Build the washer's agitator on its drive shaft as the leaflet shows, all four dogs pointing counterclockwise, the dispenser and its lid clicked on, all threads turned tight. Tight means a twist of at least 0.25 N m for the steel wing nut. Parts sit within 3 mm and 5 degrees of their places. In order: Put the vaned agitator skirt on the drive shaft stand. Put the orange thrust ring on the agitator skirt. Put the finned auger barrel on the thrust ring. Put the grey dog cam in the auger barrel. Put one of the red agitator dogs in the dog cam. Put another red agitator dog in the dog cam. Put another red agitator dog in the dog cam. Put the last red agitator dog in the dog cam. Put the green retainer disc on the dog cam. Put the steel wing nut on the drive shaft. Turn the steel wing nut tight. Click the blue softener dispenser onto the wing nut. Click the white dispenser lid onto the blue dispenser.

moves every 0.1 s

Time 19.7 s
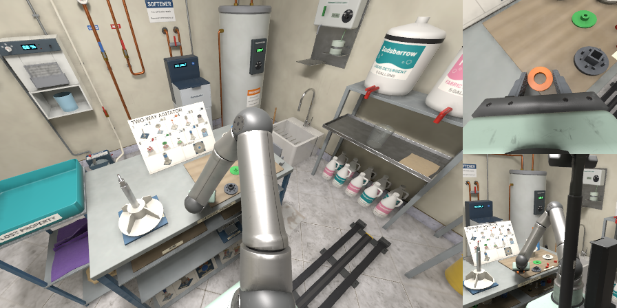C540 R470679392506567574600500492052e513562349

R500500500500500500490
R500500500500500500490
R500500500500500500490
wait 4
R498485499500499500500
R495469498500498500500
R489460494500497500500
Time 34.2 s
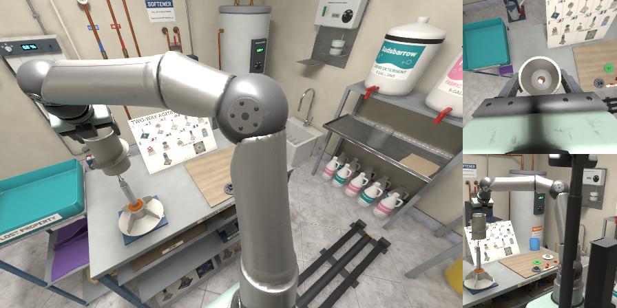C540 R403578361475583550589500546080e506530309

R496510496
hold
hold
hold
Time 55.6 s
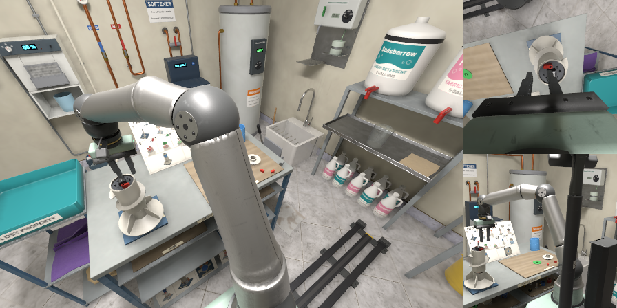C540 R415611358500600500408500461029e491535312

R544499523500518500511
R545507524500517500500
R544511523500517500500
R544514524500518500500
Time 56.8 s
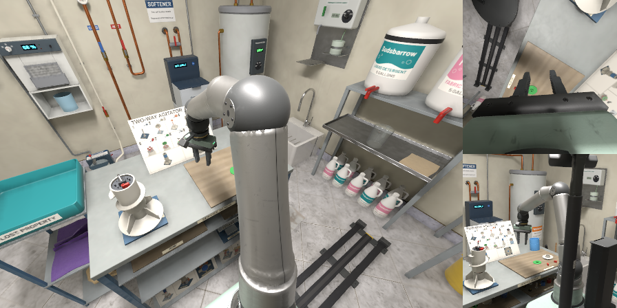C540 R474629389500600499409500542040e509533315

R541522522501517500500
R540523522501517500500
R540524522500518500500
R539525522500518499500
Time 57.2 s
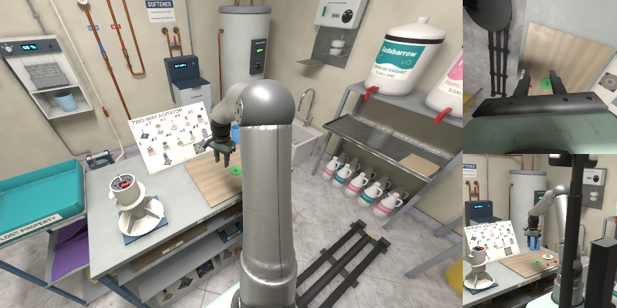C540 R492640399499600500424499565040e514537323

R539527521500518499500
R539528521500518500500
R538529520500517500500
R536531519501517500500
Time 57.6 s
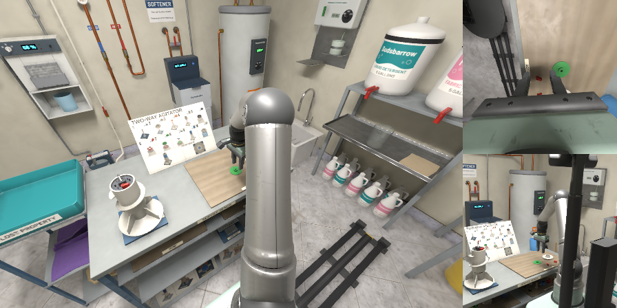C540 R509652408500600499445500583040e518544333

R533533518501517500500e513521523
R530534516500517499500
R524533514500515500500
R515527509501511500500
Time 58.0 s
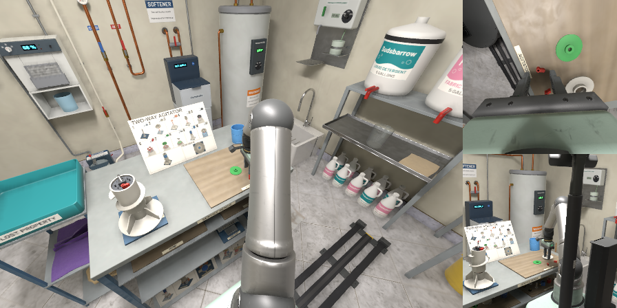C540 R523668415499600499468501595040e522555343

R508520504501508500500
R502511501
hold
hold
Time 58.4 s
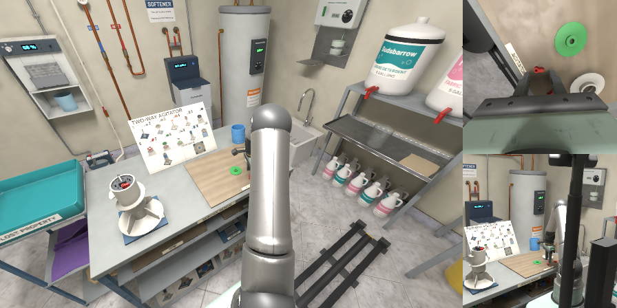C540 R525673416499600500475500597040e523558345

hold
R501508500500502499500
R502516499500503499500
R501516500
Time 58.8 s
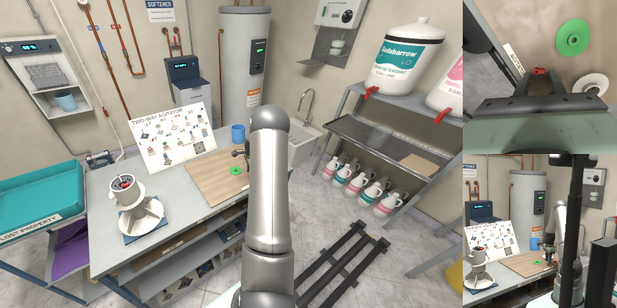C540 R525677416500600500477500597040e522560347

R500510500
R499505500
hold
hold
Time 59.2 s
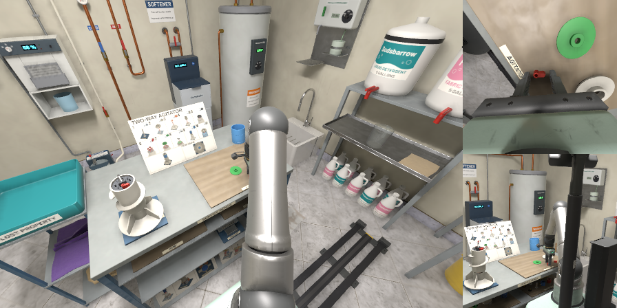C540 R525680416500600500477500597040e522561348

R500500500500500500460
hold
hold
hold
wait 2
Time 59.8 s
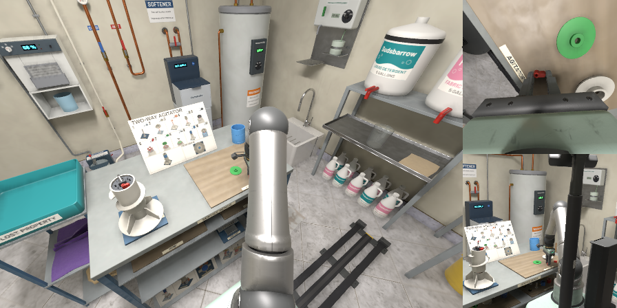C540 R525680416500600500477500597024e522561348

R497485498
R493469496500499500500
R483461492500498500500
R473461488499497500500
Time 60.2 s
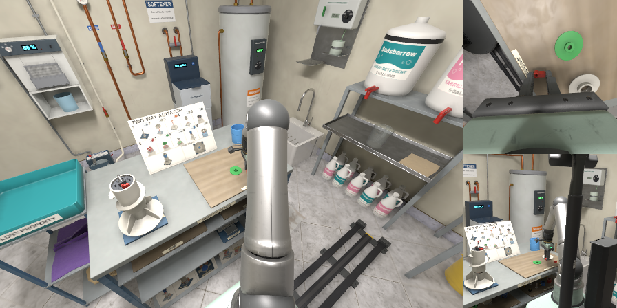C540 R519666413500600500475500597024e520554342

R467462485499497500500
R465464484500497500500e488478476
R463466484500497500500e489480476
R462468483500497500500
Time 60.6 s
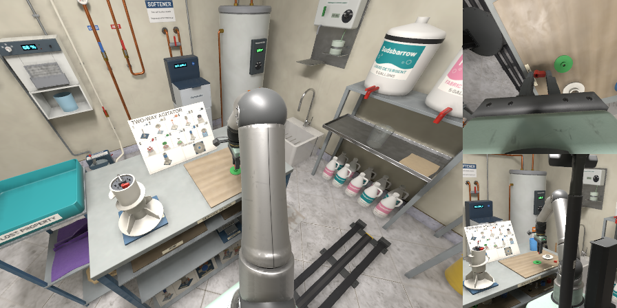C540 R506652407501600501471500596024e514544332

R460470482499497500500
R460471482499497500500
R460472482500497500500
R460472481500498500500
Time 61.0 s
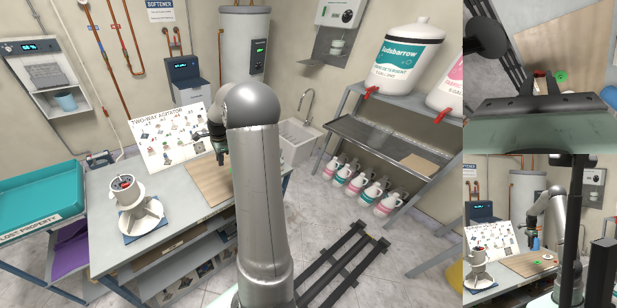C540 R485637398501600500466500594024e507537322

R459473481499498500500
R458474482500497501500
R457475481500497501500
R457476481500497500500
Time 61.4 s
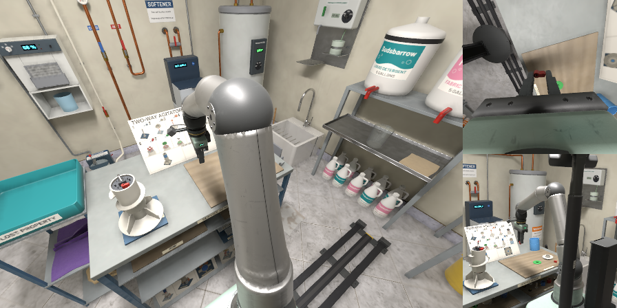C540 R469627391500600500463500593024e502533314

R457477481500497500500
R457477480499497500500
R457477480500497500500
R456480481500497500500e490501497
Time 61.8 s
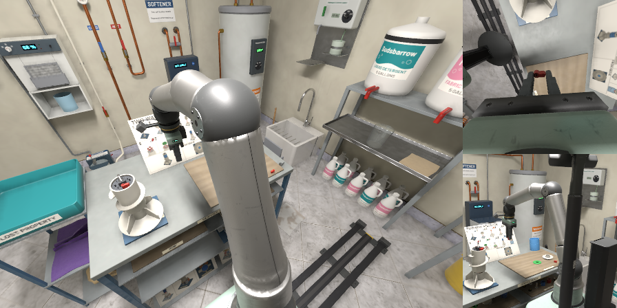C540 R449616382500600500459500591024e497532309

R455481480500497500500
R455482480500497500500
R454484479500497500500
R454487479500497500500
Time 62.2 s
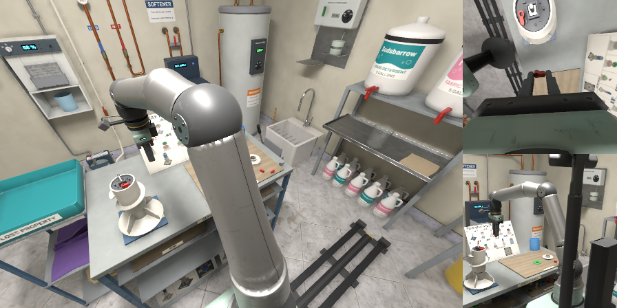C540 R426607372501600500454500589024e490534309

R453492479500497501500
R455499480500497501500
R466516485500498500500
R479530491
